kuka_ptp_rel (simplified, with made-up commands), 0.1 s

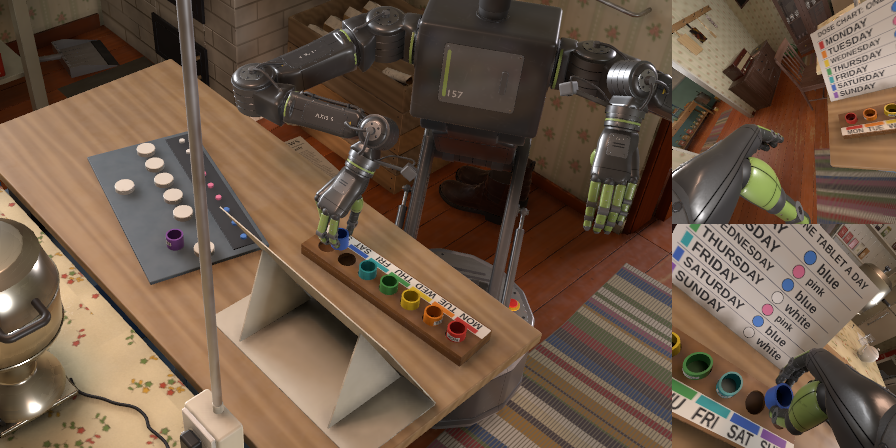R joints 77 47 -82 124 46 -103 100, 448 -204 90, 0 -1 -100, 87 -50 0, 29, tips 15 23 125, 24 66 125, 6 67 126, -10 43 56, -22 42 51. L joints 92 61 -59 120 76 -98 53, 437 246 285, 0 0 -100, -100 0 0, 96, tips 15 12 123, 21 -106 124, 4 -106 125, -13 -107 122, -28 -104 102. Torso joints 338. Base. Camera 1689 77 1262, -72 -17 -67, -26 96 4

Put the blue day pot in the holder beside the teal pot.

R: PTP_REL {A1 -0.67, A2 -1.08, A3 -0.48, A4 -0.55, A5 -0.88, A6 -0.01, A7 0.67}
R: GRIP(14.1)
